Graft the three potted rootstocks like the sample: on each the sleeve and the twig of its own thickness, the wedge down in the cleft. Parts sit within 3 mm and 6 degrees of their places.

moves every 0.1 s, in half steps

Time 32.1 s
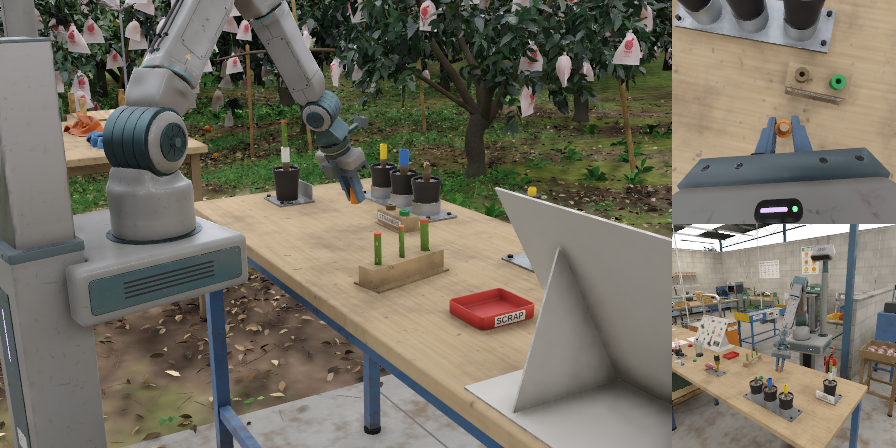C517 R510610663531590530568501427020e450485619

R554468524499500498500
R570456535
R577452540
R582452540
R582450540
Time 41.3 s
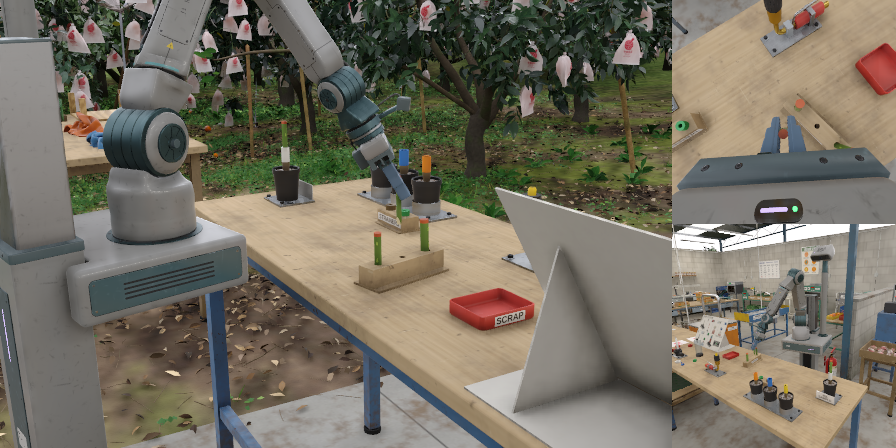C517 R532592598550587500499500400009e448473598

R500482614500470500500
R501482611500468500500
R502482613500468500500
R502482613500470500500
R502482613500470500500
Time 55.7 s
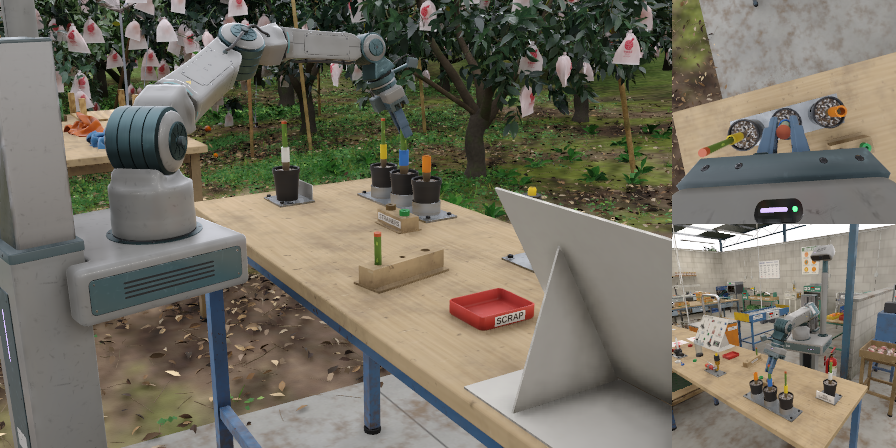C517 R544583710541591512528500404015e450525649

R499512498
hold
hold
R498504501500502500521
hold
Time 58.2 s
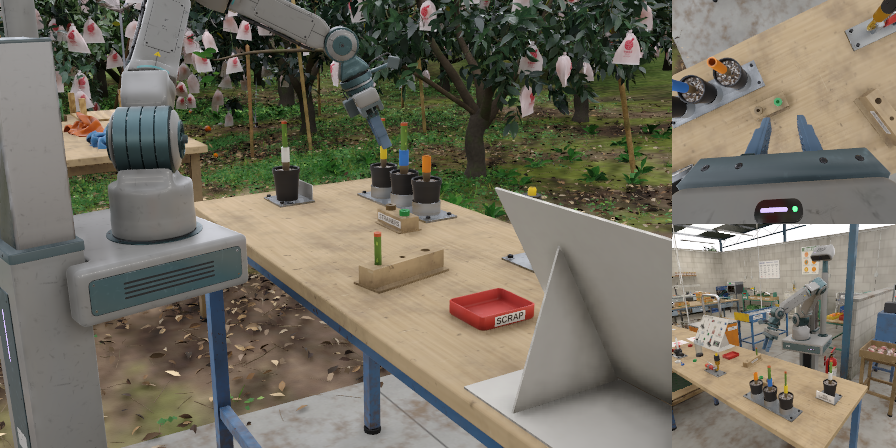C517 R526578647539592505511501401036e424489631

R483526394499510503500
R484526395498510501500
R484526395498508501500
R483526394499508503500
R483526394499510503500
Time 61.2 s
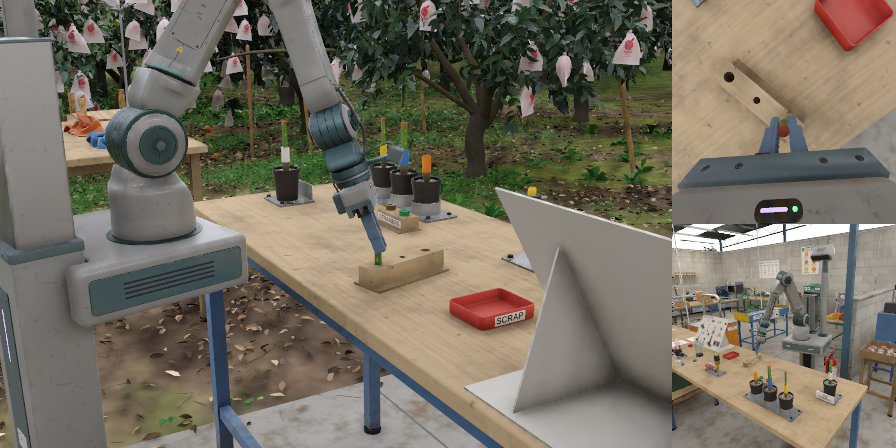C517 R519610568534594496488500401012e463476587

R500500500
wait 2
R500498500500500500497
R498486501
R497474499
R502464499e465474453
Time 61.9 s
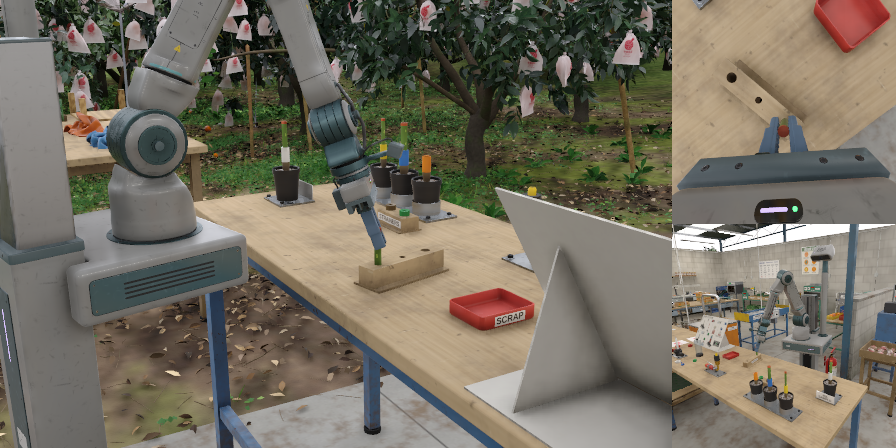C517 R518607568534594496488500401012e461473582

R504460500e461482497
R502458503e457486530
R499456503500500500500e456490540
R501460506
R513460537500494500500
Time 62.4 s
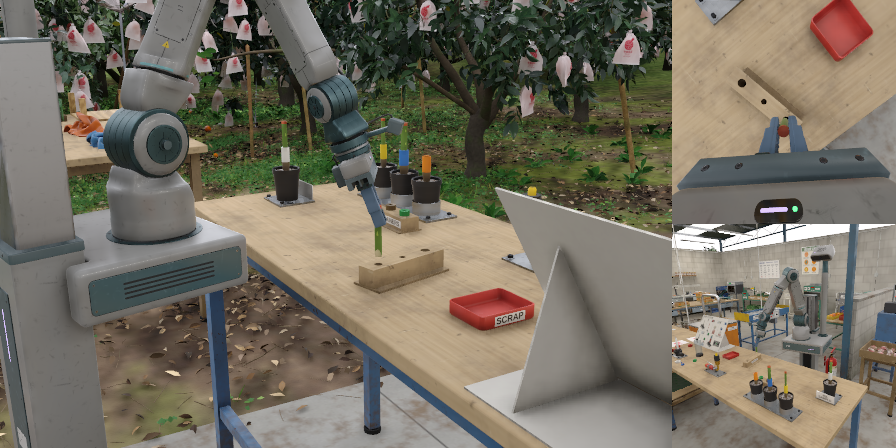C517 R519597568534594496488500401012e450470587

R521460574500486500500
R526466599500482500500
R530474605500480500500
R532478609500478500500
R530478610500478500500
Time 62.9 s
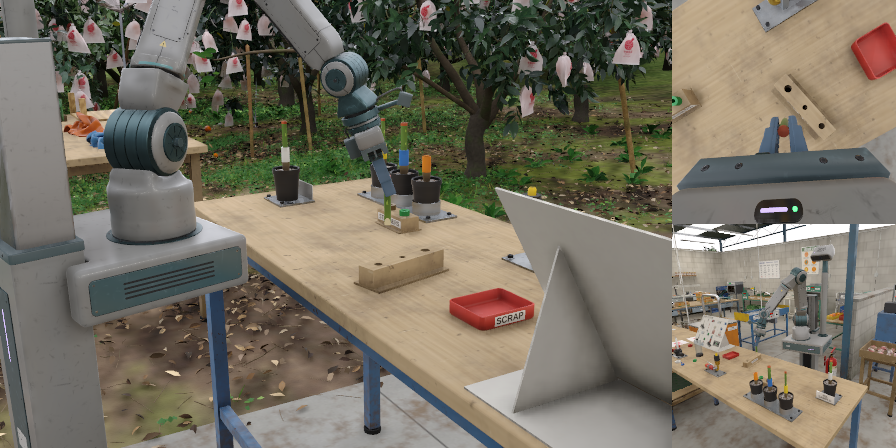C517 R524589589534594501502500400012e443472600

R530478610500480500500
R530478610500480500500
R530478610502478499500
R529478608502478499500
R531478607500480500500
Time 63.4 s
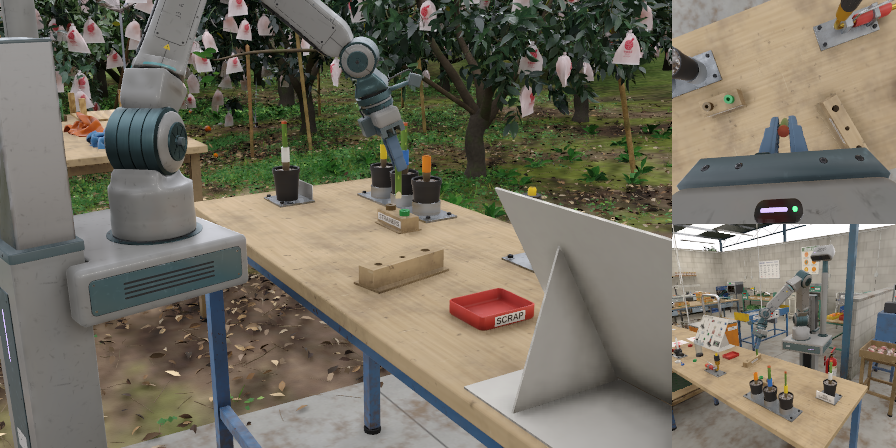C517 R532583621533594508523500403012e441477612

R530478610500480500500
R530478610502478499500
R531478607502480499500
R531478607500480500500
R529478608500480500500
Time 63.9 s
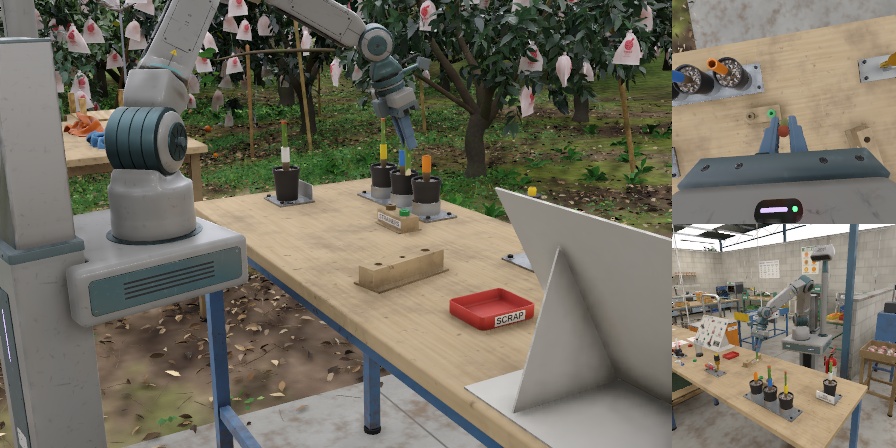C517 R540577649531594513540500408012e444486623

R529478608502478499500
R530478605502478499500
R529480604502480499500
R525480597500482500500
R519484575500486500500
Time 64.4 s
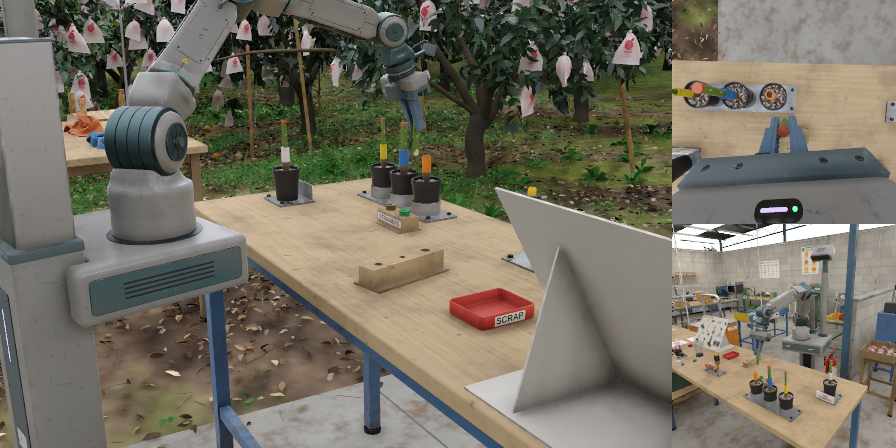C517 R547572677528594519556500417012e452497631

R515490549502490499500
R507494524
R502498508
hold
hold
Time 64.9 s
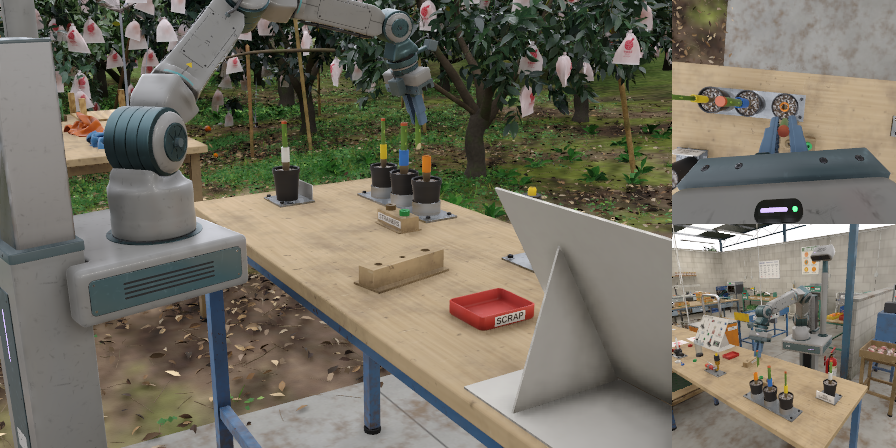C517 R549571684527594521560500420012e455501633

R509500507
R517502513
R524506516
R523510515
R516510511501502497500
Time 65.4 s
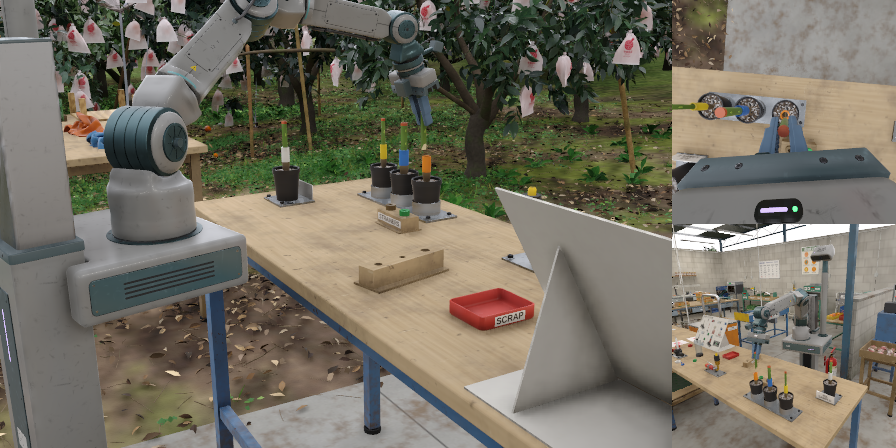C517 R553572687527594521560500420012e459505634

R510512508
R503512505
R502516499
R501520497
R500522500
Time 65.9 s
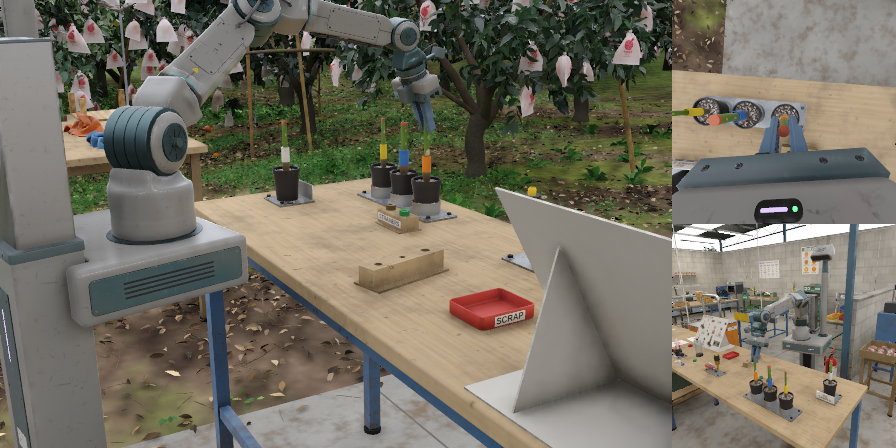C517 R554576687529594521559500419012e460508635

R498524501
R500528500
R500528500
R500522500
R500512500
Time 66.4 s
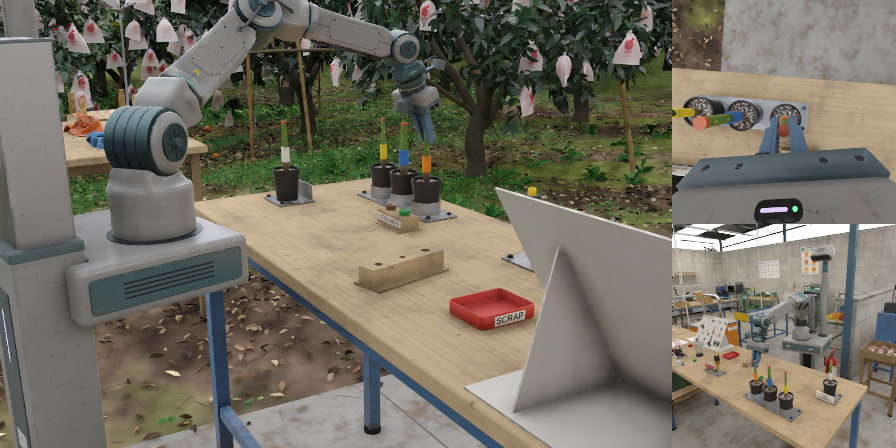C517 R554582688529594521559500419012e460510636

hold
hold
R500504500498500501521
hold
hold
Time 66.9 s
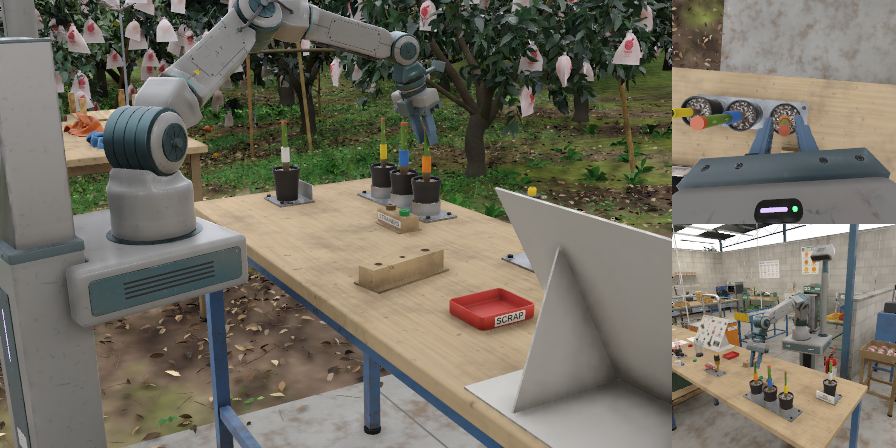C517 R554583688529594520559500419033e460510637

hold
R496490498
R492476495
R485456490
R479440484
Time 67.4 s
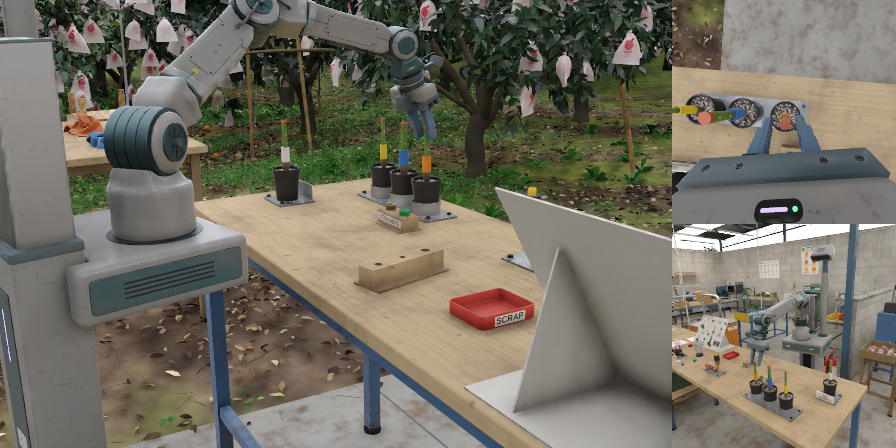C517 R552578687529594520559499419033e458507636

R470434473501500502506
R458434464e457434467
R448440456500500500506
R445446454
R452458459
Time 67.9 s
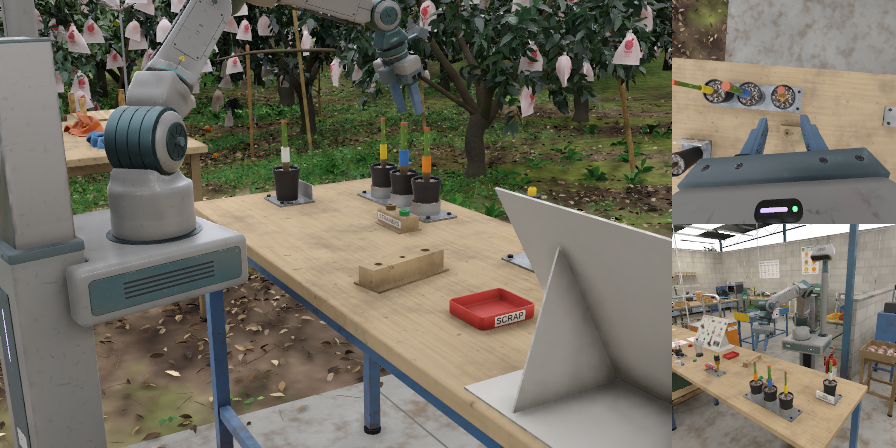C517 R541562677528594521559500419045e447491628

R465470469
R480484482
R492494491
R499498498500500500503
hold
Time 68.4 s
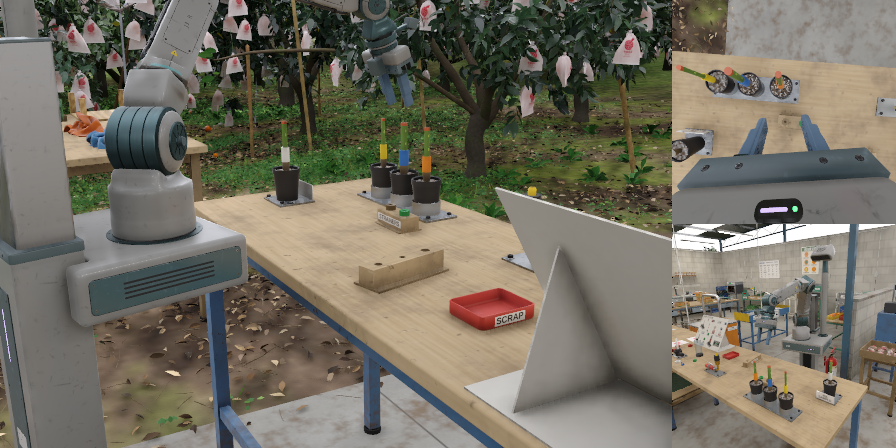C517 R537558673529594521559500419048e442486624

hold
hold
hold
hold
hold
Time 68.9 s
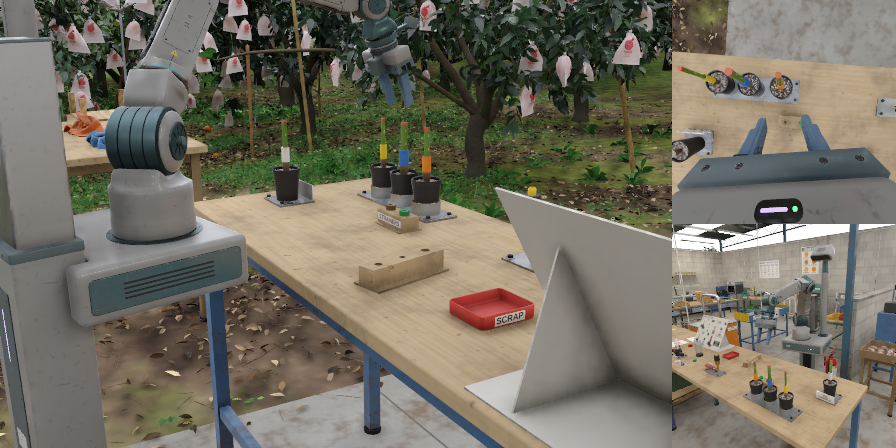C517 R537558673529594521559500419048e442486624

hold
hold
hold
hold
hold
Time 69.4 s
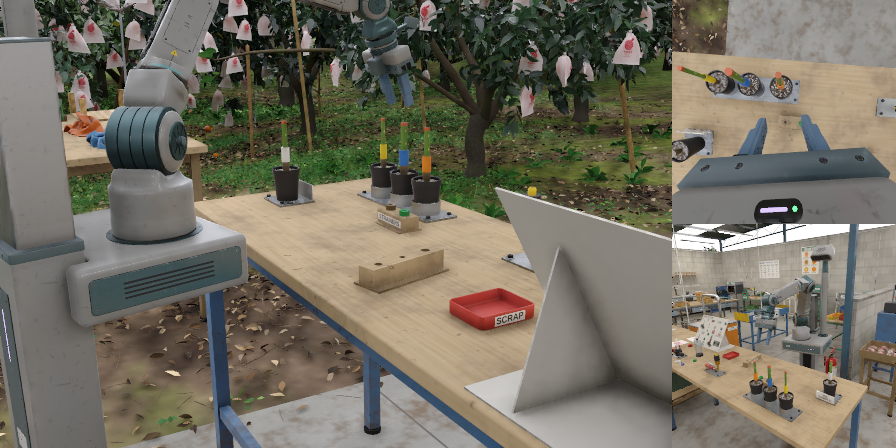C517 R537558673529594521559500419048e442486624

done
